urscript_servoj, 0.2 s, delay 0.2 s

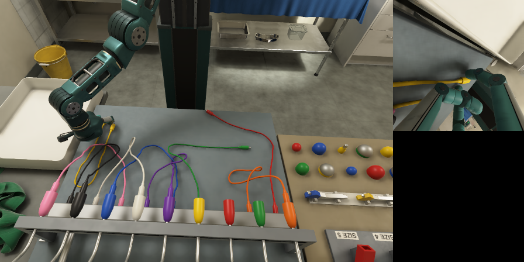R joints 39 34 40 -1 -75 144, 341 -285 868, -66 2 -75, -75 3 66, 35, tips 0 29 106, 20 12 152, -21 12 152. Torso joints 824. Base. Camera 860 67 1526, -61 0 -79, -3 100 3
servoj([0.6741, 0.5905, 0.6995, -0.0155, -1.3086, 2.5054])
rq_move(195)
set_thumb([0.000, 0.029, 0.106])
set_index([0.020, 0.012, 0.152])
set_middle([-0.021, 0.012, 0.152])
set_torso([0.824])
set_base([0.000, 0.000, 0.0000])

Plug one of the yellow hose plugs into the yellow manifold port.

servoj([0.6743, 0.5861, 0.7095, -0.0142, -1.3123, 2.5042])
rq_move(223)
set_index([0.005, 0.003, 0.147])
set_middle([-0.006, 0.004, 0.148])
set_base([0.000, 0.000, -0.0001])
